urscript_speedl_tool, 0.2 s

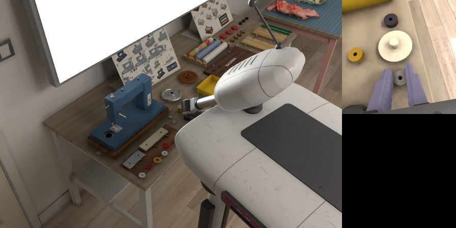R 174 1244 1383, 40 74 54, 80 0 -59, 19. Base. Camera 1266, 0 66 75, 100 0 0

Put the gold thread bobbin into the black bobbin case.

speedl(in_tool([0.046, -0.002, -0.093, 0.00, 0.00, 0.00]), a=5)
rq_move(218)
set_base([0.000, 0.000, 0.00])
